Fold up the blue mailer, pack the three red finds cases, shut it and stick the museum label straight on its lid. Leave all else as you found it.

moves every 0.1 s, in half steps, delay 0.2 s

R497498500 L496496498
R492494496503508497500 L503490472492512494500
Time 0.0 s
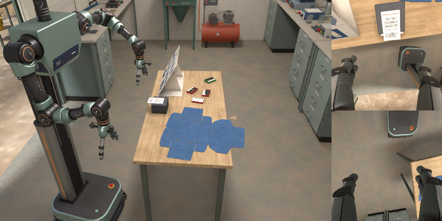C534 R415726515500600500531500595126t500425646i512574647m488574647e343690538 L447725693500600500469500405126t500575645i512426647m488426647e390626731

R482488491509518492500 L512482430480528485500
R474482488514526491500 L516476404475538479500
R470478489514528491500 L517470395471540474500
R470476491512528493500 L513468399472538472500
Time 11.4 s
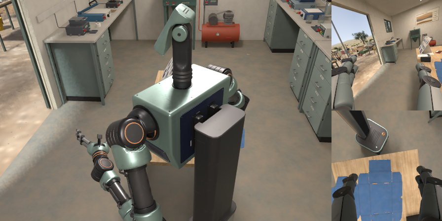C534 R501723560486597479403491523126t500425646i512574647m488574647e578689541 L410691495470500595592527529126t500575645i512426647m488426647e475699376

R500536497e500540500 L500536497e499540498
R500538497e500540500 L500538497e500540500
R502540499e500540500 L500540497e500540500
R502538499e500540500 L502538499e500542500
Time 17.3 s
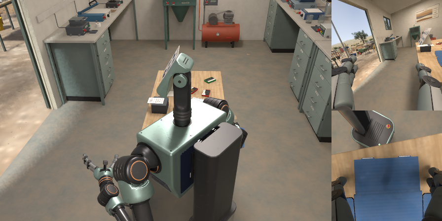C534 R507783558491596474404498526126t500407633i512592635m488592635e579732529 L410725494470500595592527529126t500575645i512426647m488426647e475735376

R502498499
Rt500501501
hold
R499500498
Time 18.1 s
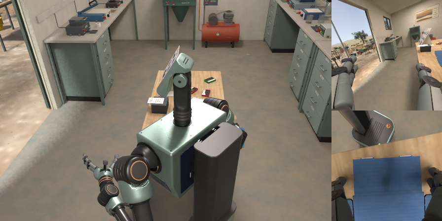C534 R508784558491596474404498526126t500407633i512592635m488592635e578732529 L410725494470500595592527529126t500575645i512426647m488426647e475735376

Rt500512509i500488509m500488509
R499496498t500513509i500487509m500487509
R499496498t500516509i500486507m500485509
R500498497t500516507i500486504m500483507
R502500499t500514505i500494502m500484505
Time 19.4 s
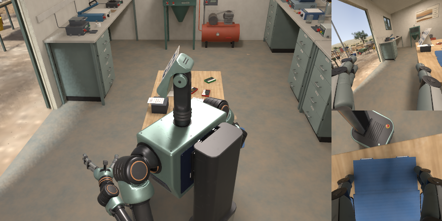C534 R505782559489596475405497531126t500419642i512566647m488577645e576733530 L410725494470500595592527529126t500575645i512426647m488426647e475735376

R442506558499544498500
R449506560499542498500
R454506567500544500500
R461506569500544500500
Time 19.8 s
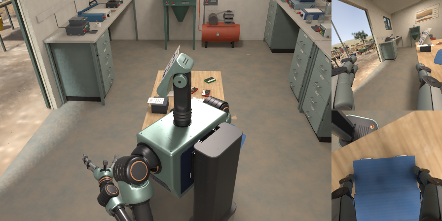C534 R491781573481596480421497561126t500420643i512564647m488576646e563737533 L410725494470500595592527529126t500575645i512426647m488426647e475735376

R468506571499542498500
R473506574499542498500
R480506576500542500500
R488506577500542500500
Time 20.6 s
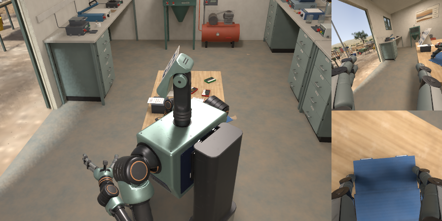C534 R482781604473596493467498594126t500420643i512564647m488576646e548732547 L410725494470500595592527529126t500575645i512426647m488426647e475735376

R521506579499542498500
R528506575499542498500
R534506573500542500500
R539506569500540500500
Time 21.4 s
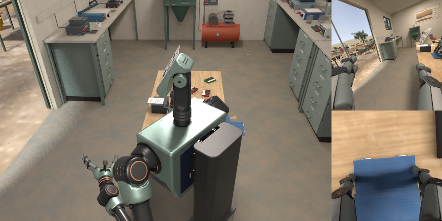C534 R496781638474596511530498595126t500421643i512563647m488576646e544721559 L409725494470500595592527529126t500575645i512426647m488426647e475735376

R563506552499540498500
R569506547499540498500i500496501
R571506542500540500500
R573506536500540500500
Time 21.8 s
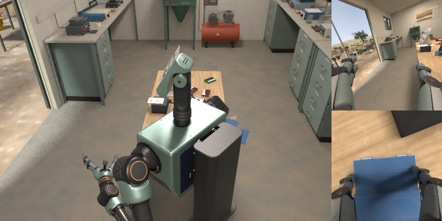C534 R509781650478596518556498583126t500421643i512563647m488576646e546715564 L410725494470500595592527529126t500575645i512426647m488426647e475735376

R575506531499540498500
R578506526499540498500
R580506522500538500500
R585506515497538500500
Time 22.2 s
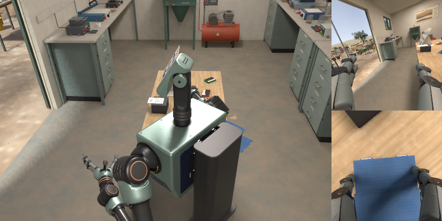C534 R524781657484596524577497563126t500421643i512563647m488576646e549711566 L410725494470500595592527529126t500575645i512426647m488426647e475735376

R584506511497540500500
R581506504500540500500
R584506498500540500500
R585506493498540501500
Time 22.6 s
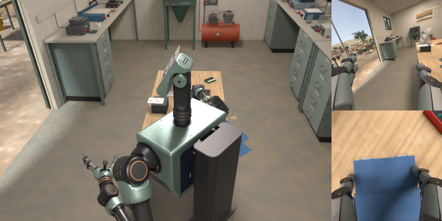C534 R542781659491596527592498539126t500421643i512563647m488576646e556709567 L410725494470500595592527529126t500575645i512426647m488426647e475735376

R582506487497540500500
R580506478497540500500
R581506472498542501500t500508503i500496500m500493502
R577508468500542500500
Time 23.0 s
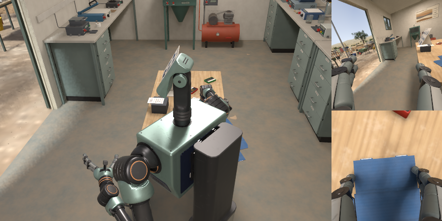C534 R559781657499596528599498510126t500421643i512562647m488576646e567709564 L409725494470500595592527529126t500575645i512426647m488426647e475735376

R570508466500538500500
R547506475498524501500
R518506488t500509504i500497500m500493502
hold
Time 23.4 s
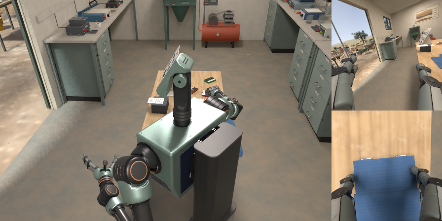C534 R570781652505596528599498489126t500421644i512560647m488575646e579707559 L410725494470500595592527529126t500575645i512426647m488426647e474735376

R503508495497502500500
hold
hold
R503502495
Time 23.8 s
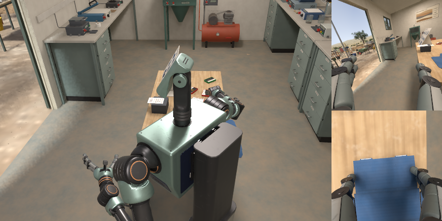C534 R571781652505596528599498489126t500422644i512559647m488574646e579707559 L410725494470500595592527529126t500575645i512426647m488426647e475735376

R503496495t500503501i500507499m500499500
R502486496t500491494i500523493m500510494
R502474496t500484490i500532489m500517490
R500456497t500483489i500527489m500517490
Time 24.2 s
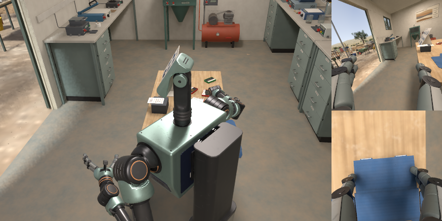C534 R571779652505596527599498488126t500420642i512571644m488577644e580706559 L410725495470500595592527529126t500575645i512426647m488426647e475735376

R499440496t500490493
R500428497
R502430496t500500499
R500456497
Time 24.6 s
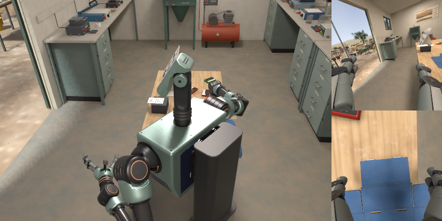C534 R571768652505596527599498488126t500407634i512591636m488591636e586699559 L410725495470500595592527529126t500575645i512426647m488426647e474735376

R499482498
hold
hold
hold
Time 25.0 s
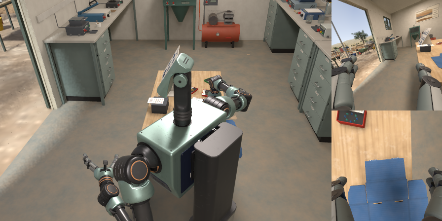C534 R571763652505596527599498488126t500408634i512592635m488591635e588695560 L410725495470500595592527529126t500575645i512426647m488426647e475735376

Rt500502502i500497502m500498502
Rt500507506i500492506m500492506
Rt500513509i500486509m500486509
Rt500515510i500485510m500485510
Ri500488507
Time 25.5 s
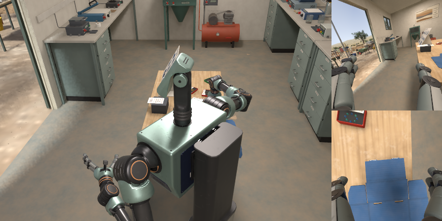C534 R571763652505596527599498488126t500413639i512586640m488585640e588695560 L410725495470500595592527529126t500575645i512426647m488426647e474735376

hold
hold
Rm500498500
hold
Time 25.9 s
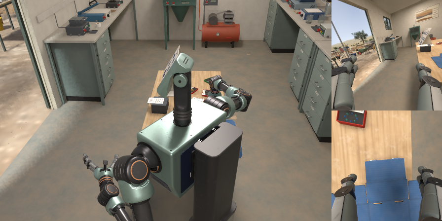C534 R571763652505596527599498488126t500424645i512574646m488575647e588695560 L410725495470500595592527529126t500575645i512426647m488426647e474735376

B496497502
B489491505
B482485509
B474479512
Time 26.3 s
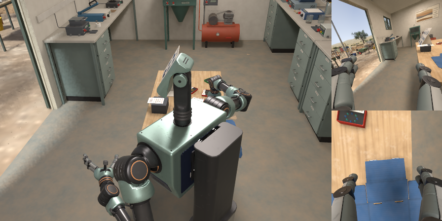C534 R572763652505596527599498489126t500425646i512574647m488574646e590695560 L412726493469500595592527530126t500575645i512426647m488426647e478735375

R507498496 B468473515
B462468518
B457464521
B454461522
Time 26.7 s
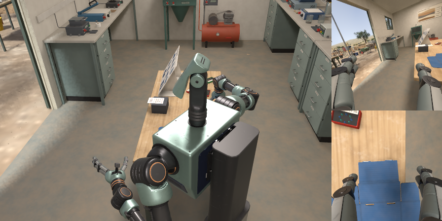C534 R580763653504596527600498493126t500425646i512574647m488574646e602694562 L427725487465500594590527533126t500575645i512426647m488426647e498735372

B453459523
B450457524
B448456525
B449457525
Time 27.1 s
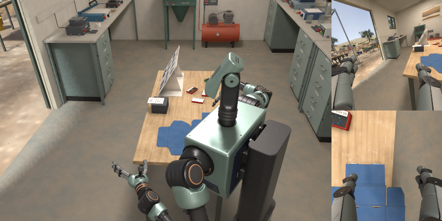C534 R594763656502596527600498501126t500425646i512574647m488574646e621695567 L456726479458500591587527541126t500575645i512426647m488426647e531735370

B452459524
B454461522
B457464521
B461467519
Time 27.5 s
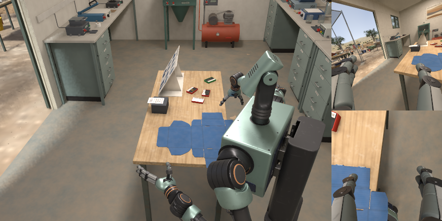C534 R608763660499596527600498509126t500425646i512574647m488574646e641695573 L482725473451500587584528547126t500575645i512426647m488426647e566735370

B467472516
B473477513
B479483510
B486489507
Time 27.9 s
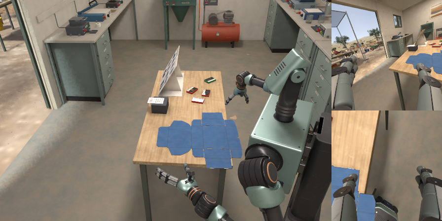C534 R616763663498596527599498513126t500425646i512574647m488574646e654695578 L499725470447500585582528551126t500575645i512426647m488426647e589735371

B494495503
B499496502
B498491504
B495482509
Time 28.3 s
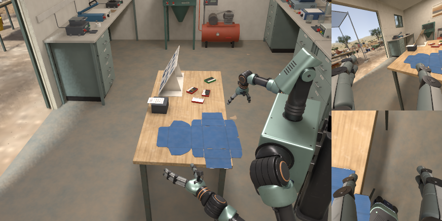C534 R616762664498596528599498515126t500425646i512574647m488574646e657695579 L502725470446500584581527552126t500575645i512426647m488426647e595735372

B492473513
B490465516
B488458519
B486452523
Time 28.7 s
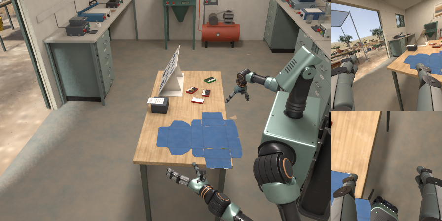C534 R616762671497596528598498518126t500425646i512574647m488574646e660695589 L509725474443500582579527555126t500575645i512426647m488426647e606735379

B485446527
B485443528
B484439529
B482436531
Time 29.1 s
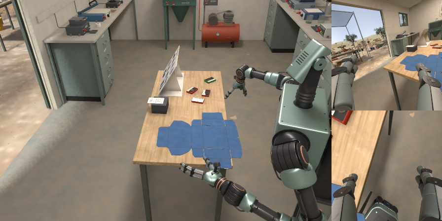C534 R616763688495596527597498525126t500425646i512574647m488574646e666695609 L524725483437500578575527561126t500575645i512426647m488426647e628735396

B482434532
B483434532
B483435531
B483436531
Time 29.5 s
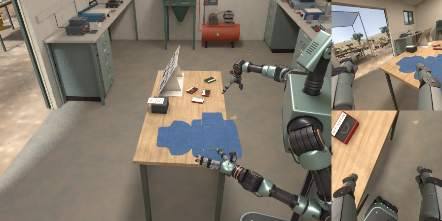C534 R613763710492596526594498535126t500425646i512574647m488574646e670695636 L542725496430500571568528568126t500575645i512426647m488426647e654735420

B483438530
B484441529
B485446526
B487450524
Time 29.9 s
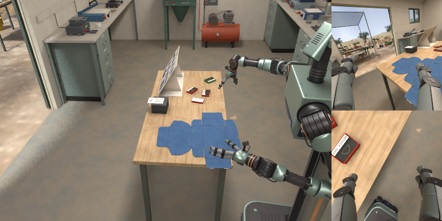C534 R609763729490596525590498543126t500425646i512574647m488574646e673695661 L558725510423500564562528574126t500575645i512426647m488426647e676735444

B488456521
B490464518
B492472514
B494479510
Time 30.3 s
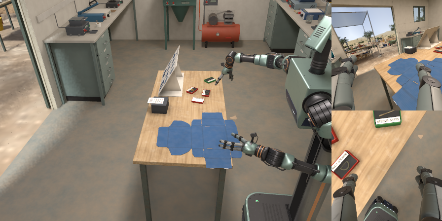C534 R605763743488596524587498549126t500425646i512574647m488574646e673695679 L568725521419500559557528577126t500575645i512426647m488426647e690735463

B496487506
hold
hold
hold
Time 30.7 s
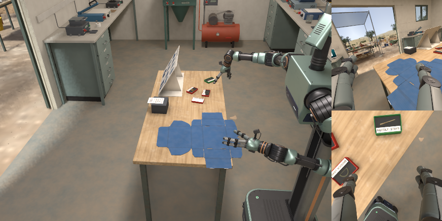C534 R603763747488596524586498551126t500425646i512574647m488574646e673695685 L571725525418500557555528579126t500575645i512426647m488426647e695735469

hold
hold
hold
hold
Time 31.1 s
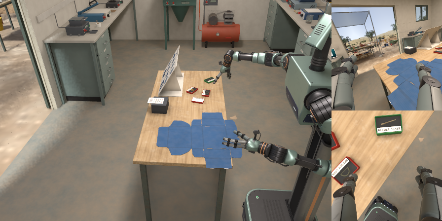C534 R603763747488596525586498551126t500425646i512574647m488574646e672695684 L571725524418500557555527579126t500575645i512426647m488426647e695735469

hold
hold
hold
hold
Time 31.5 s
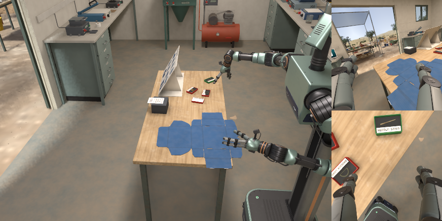C534 R603763747488596525586498551126t500425646i512574647m488574646e672695684 L571725524418500557555527579126t500575645i512426647m488426647e694735469

R502496499
hold
hold
R469494469503472500500 L488506507491508505500
R435494440504444502500 L474512519479514509500
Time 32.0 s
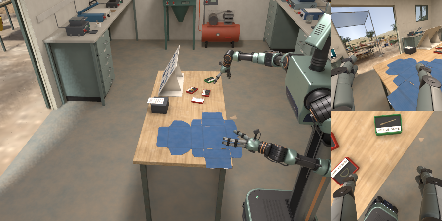C534 R603763747488596524586498551126t500425646i512574647m488574646e672695684 L571725524418500557555527579126t500575645i512426647m488426647e695735469

R422494427505434503500 L468512521476516512500
R423494426507434502500 L468514521475518513500
R429492423508436504500 L471514521475518513500
R434492422509438505500 L472514520475514513500
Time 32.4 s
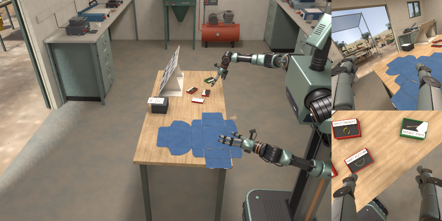C534 R589762735477595521560497580126t500425646i512574647m488574646e670700682 L565728528424503565560542568126t500575645i512426647m488426647e684740470

R436492423511436507500 L474514519476514515500
R438492421511436507500 L472514520477514513500
R440490417512438508500 L470514520477514513500
R441490416515438509500 L472516520476516515500
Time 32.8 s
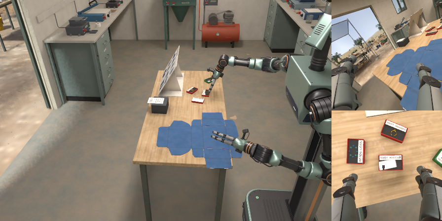C534 R572761716464592513509490599126t500425646i512574647m488574646e667706679 L558732534432510573561562549126t500575645i512426647m488426647e673744475

R444490414516438510500 L472518520476516515500
R447488414515438511500 L472518523476516515500
R450490414515438511500 L472520523477516513500
R450490414517438512500 L471520524479518515500
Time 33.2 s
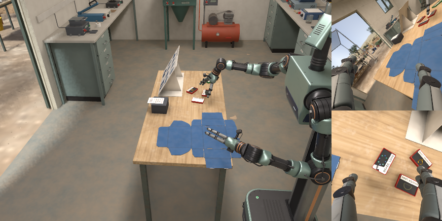C534 R560759699455589505470479593126t500425646i512574647m488574646e662714673 L552736539439515578559574532126t500575645i512426647m488426647e662746480

R454490416519438513500 L470520520480518517500
R458490421519440513500 L470520517480518517500
R461492421519440513500 L471520516480518517500
R462492422520440515500 L472518513480518517500
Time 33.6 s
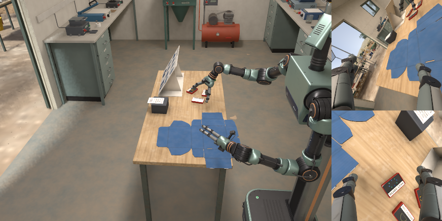C534 R549757681447585493434464566126t500425646i512574647m488574646e656721666 L545741545448521583552585511126t500575645i512426647m488426647e651747485

R466494427520440515500 L471516509479516515500
R467494429520440515500 L471514509479516515500
R470494432520440515500 L474512509480518517500
R474494436520440515500 L477512506480518517500
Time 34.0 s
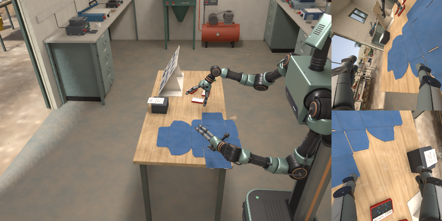C534 R540756664444581481418449524126t500425646i512574647m488574646e648726658 L539745548456529585541591490126t500575645i512426647m488426647e640745488

R476494437520438515500 L478510505478518518500
R481494446517444514500 L482508507481516515500
R490494466510466510500 L491504505489510509500
R498496488
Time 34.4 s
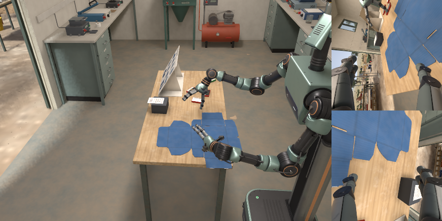C534 R534756650447579467423440479126t500425646i512574647m488574646e640727650 L533749550464537586526592471126t500575645i512426647m488426647e631742491

hold
hold
hold
hold
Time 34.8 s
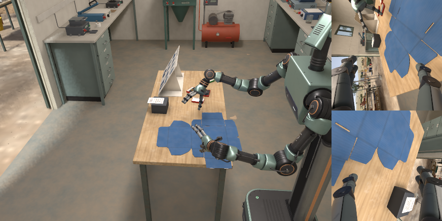C534 R533755647448578465427438470126t500425646i512574647m488574646e639727650 L533749550465539585523592468126t500575645i512426647m488426647e631742491

L499500498
R502500499 L499498498498500501500
hold
R503498500 L503498497500500500500
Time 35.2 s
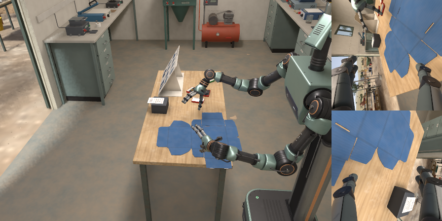C534 R533755647448578465427438470126t500425646i512574647m488574646e639727650 L532749550465539585523592468126t500575645i512426647m488426647e630742491

hold
hold
R494494474509474508500 L494502502492508506500
R487492456516452513500 L488504507485514513500
